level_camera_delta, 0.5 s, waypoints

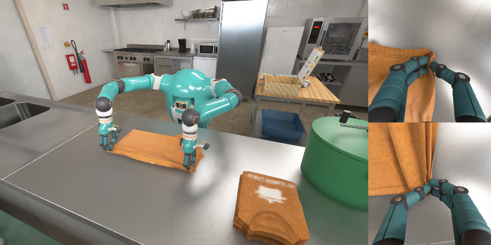R -383 549 740, -3 100 -8, -33 -9 -94, 0, tips 0 -6 143, 12 7 145, -12 8 145. L 18 548 596, -3 100 -9, -33 -9 -94, 0, tips 0 8 143, 12 -8 145, -12 -9 146. Base. Camera 576, 0 48 88, 100 1 0

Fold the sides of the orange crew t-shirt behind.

R499498497500500500511t500490502i500508501m500506501 L499499497500500500512t500508502i500493501m500494501 B500500500
